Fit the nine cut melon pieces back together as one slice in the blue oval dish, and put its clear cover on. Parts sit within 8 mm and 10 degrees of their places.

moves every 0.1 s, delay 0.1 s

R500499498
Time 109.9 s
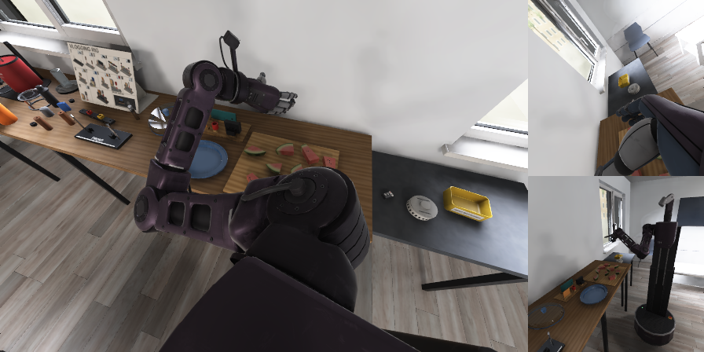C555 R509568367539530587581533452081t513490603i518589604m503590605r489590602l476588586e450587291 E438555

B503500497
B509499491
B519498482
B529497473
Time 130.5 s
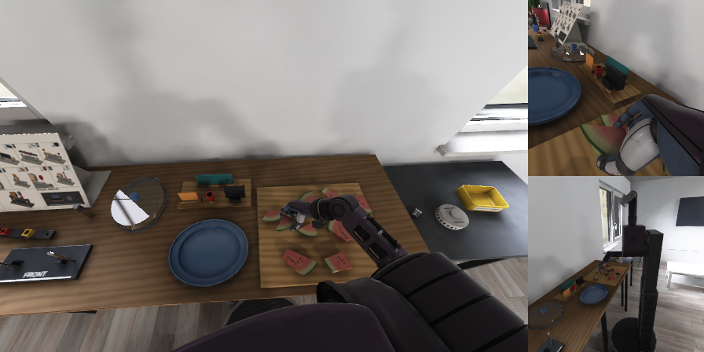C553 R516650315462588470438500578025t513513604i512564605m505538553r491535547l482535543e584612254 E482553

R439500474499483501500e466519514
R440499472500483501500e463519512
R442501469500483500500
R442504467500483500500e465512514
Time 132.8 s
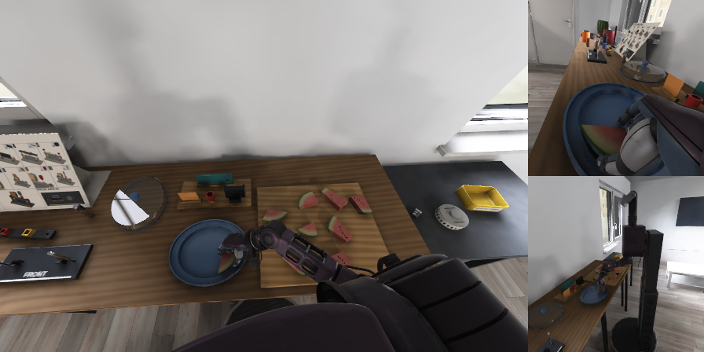C553 R471664289469586459413491548024t512514604i512564605m505538553r491536547l482535543e559625259 E482553

Rt500503500i500497500
R499500499t500499500i500501500
Rt500497500i500503500
Rt500495500i500505500
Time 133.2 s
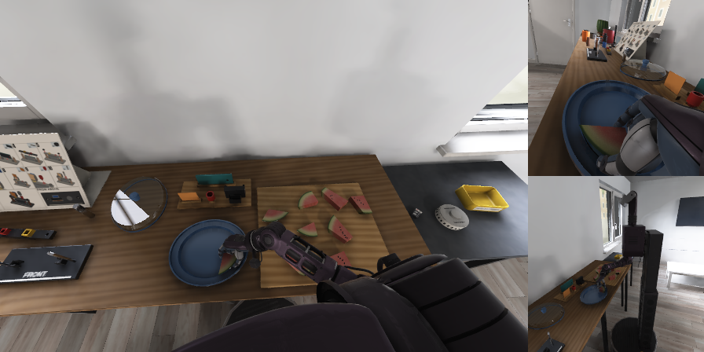C553 R471666289468586459413491548026t512513604i512565605m505538553r491536547l482535543e559625259 E482553

Rt500490500i500510500m500499504r500499503l500499503
Rt500493500i500508500m500499506
Rt501496500m500499506r500498506l501498505
Rm500500505r500499503l500499502
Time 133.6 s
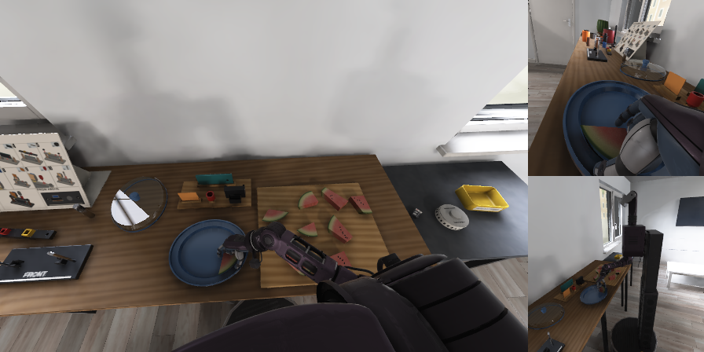C553 R471665289468586459413491548038t512504604i512574605m505537556r491535549l481534545e559625259 E482553

R500491501501499500500l500500501
R501476501502498499500m500500502r500500502l500500501
R509466507505493497500t500499500i501501500
R522464516510487494500m500500501
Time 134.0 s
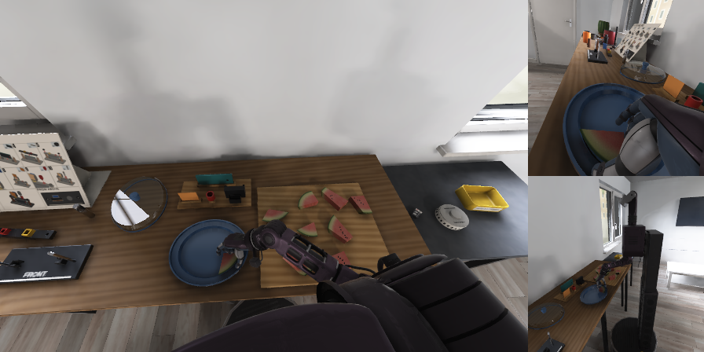C553 R472661289469586460412491547039t513504604i512575605m505536561r492534552l481533547e560624259 E482553

R535471524513483493500i500501500r500500502l501500501
R545482527514482494500l501500501e532477530
R550492527515481495500l500500501
R553497524516481495500l500500501
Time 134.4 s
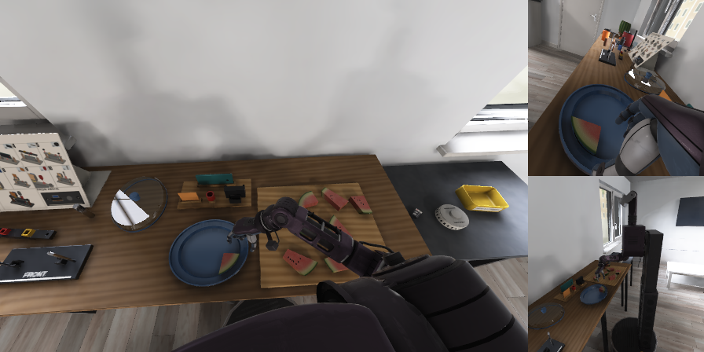C553 R485650298484594470404492526041t513503604i513576605m505536562r492534555l482533549e570617271 E482553

R553499521516482496500l500500501
R554500519515482498500
R556500517516481499500
R557500514516481500500e536465493
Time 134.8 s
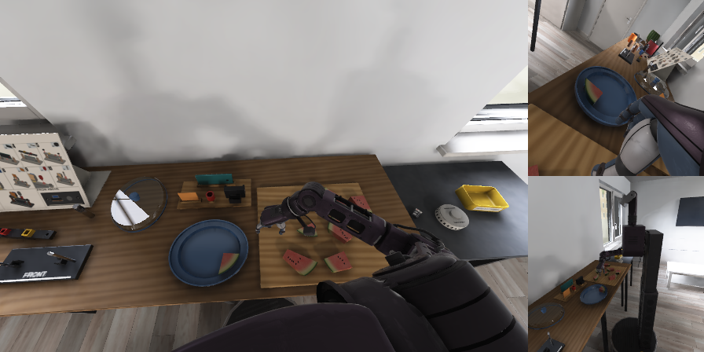C553 R508649308494599490400494499041t513502604i512576605m505536562r492534555l482533550e586605276 E482553

R559500511516481501500e534464488
R559500507516481502500
R559501505516482502500
R560501503516482503500
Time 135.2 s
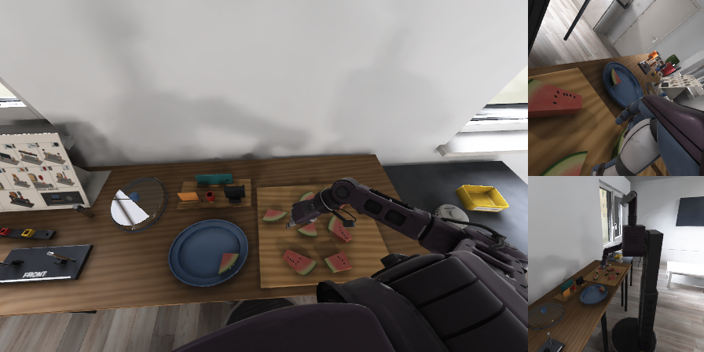C553 R532649314492599511404496471041t513502604i512576605m505536562r492534555l482533550e600589272 E482553

R560503501516481505500
R559505498515481506500e511487478
R552510497513483506500e504502479
R537515496510487505500
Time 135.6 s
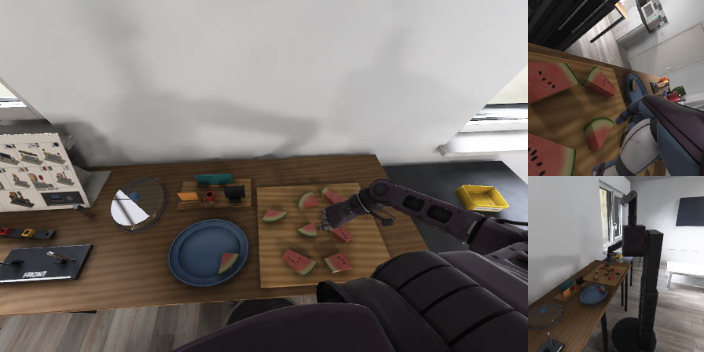C553 R557650315480594529415498447041t513502604i512576605m505536562r492534555l482533550e608577265 E482553

R520514497506491503500
R507508499
hold
hold
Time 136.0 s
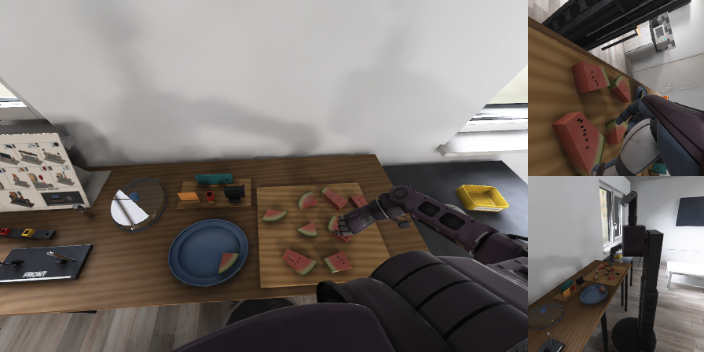C553 R567654315471589535423500436041t513502604i512576605m505536562r492534555l482533550e607581261 E482553

hold
R498512500501500500500
R498523500
R498524500
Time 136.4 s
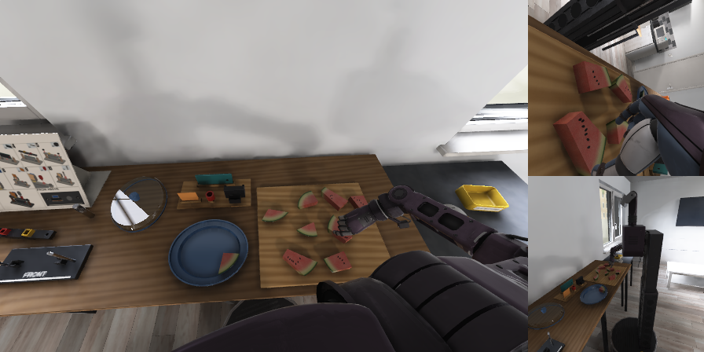C553 R567656315471589535423500436041t513502604i512576605m505536562r492534555l482533550e607582261 E482553

R499518500t500505500i500495500
R499511500
R499506500i500495500
Rt500501500i500499500
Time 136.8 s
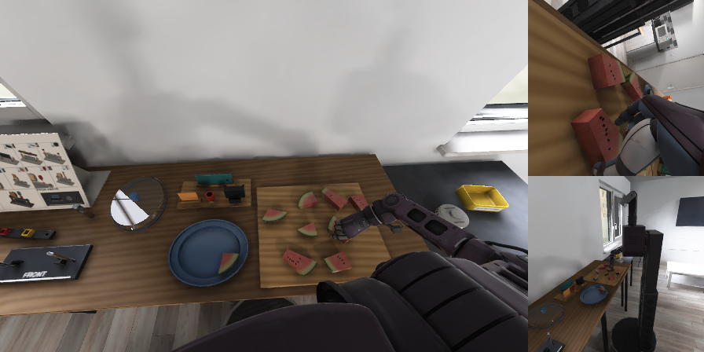C553 R567664315471589535423500436036t513506604i512572605m505536562r492534555l482533550e603589261 E482553

Rt500504500i501495500
R499500500t500503500i500498500
Rt500504500i500495500
Rt500501500i500501500
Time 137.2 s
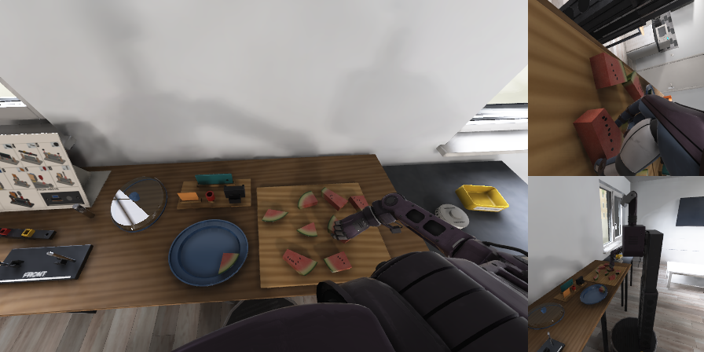C553 R567665315471589535423500436030t513509604i513568605m505536562r492534555l482533550e603589262 E482553

Ri500501500
hold
Rt500505500i500495500
hold
Rt500501500i500495500
Rt500504500
Rt500509499i501492499m500500498r500500498l500500498
Rt501512499i501490499m500500497l501500498
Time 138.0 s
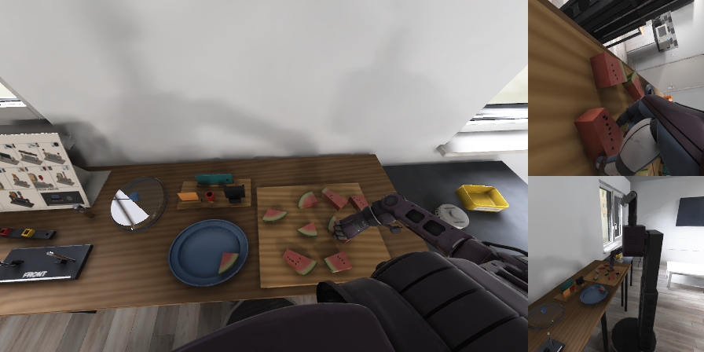C553 R567665315471589535423500436026t513512605i513566605m505536562r492534555l482533549e603589262 E482553

R499498500r500500497
R499494500t501512498i501489498m500500497l501501498
R498483500500501500500r500500498
R498468500500502500500t500511498m500500497r500500498l500500498
R492455501500503500500e516465498
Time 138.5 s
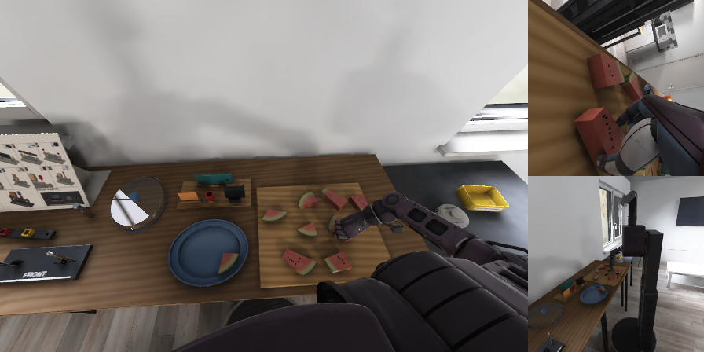C553 R567662315471589536423500437025t513513604i513565605m505537558r492534552l482534547e604587261 E482553

R482446503500505500500m500500497r500500498l500500498
R468449505500506500500
R454460508500506500500m500500498r500500498l500501498
R446474509500506500500e500483526
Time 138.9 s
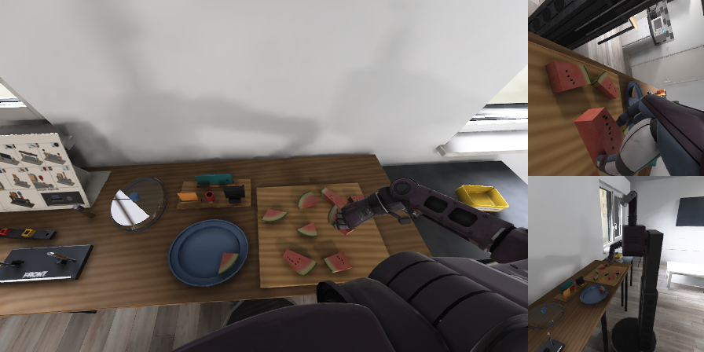C553 R560643316474589537419501442025t513513604i513565605m505537555r492534550l482534545e610574260 E482553

R445486509499506500500e496487534
R446495507499506501500m500501499r500501499l500501499e491509526
R444499507500506501500e484536516
R439500505501506501500e475553514
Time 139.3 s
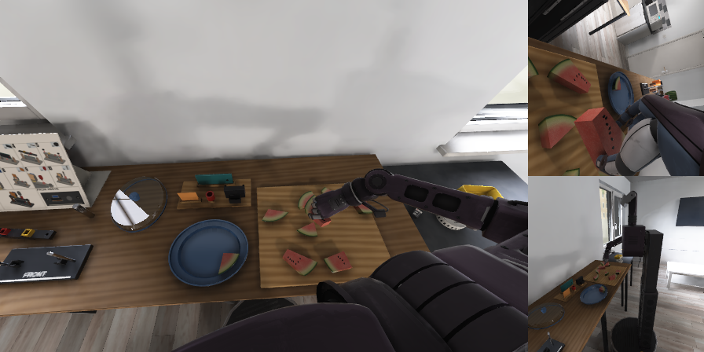C553 R540635319478590539414501449025t513513604i513565605m505537554r492534548l482535543e609570271 E482553

R436500504501506500500e469552518
R434500503500507500500r500501499
R434499501500507500500
R434499499500507501500
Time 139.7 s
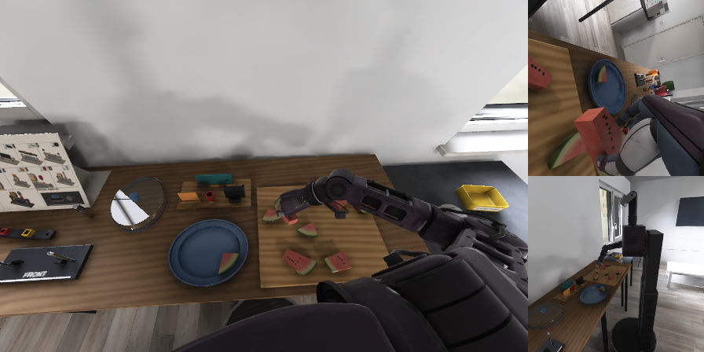C553 R514636321481589541410501457026t513513604i513565605m505538553r492535548l482535543e596591278 E482553

R435499496500507501500
R436500494500506500500
R436499492500506500500e438534507
R436499490501507500500e437528504
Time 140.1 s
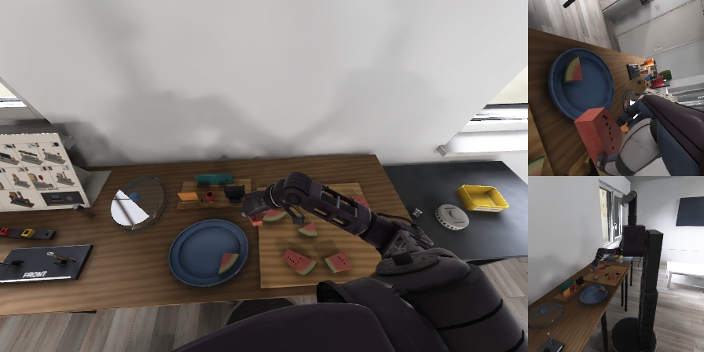C553 R488636320485589542406500465026t513513604i513565605m505538553r492535547l482535543e574609284 E482553

R437500486500507500500e439519504
R438500484500506500500e445509508
R439505482500506500500e446507503
R443513482501507500500e451505498
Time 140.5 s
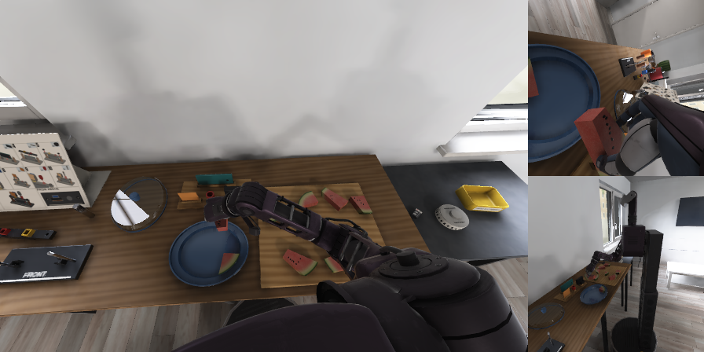C553 R462636315489589543403501474026t513513604i513565605m505538553r492535547l482535543e549618287 E482553

R452529482501507501500e465501499
R464542485500506501500e477502495
R481543491500504501500
R493537495500503500500
